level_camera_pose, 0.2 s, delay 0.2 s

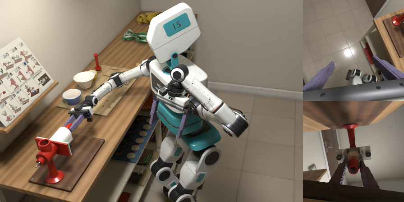R -502 1091 1380, -33 1 -94, 91 -26 -32, 41. L -5 941 1163, -26 96 -13, -82 -15 56, 128. Base. Camera 1264, -4 56 82, 100 7 0
R374773595467501406591474468041 L499735541474596487418485556128 B500500500

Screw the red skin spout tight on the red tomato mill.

R375772595467501406591474468056
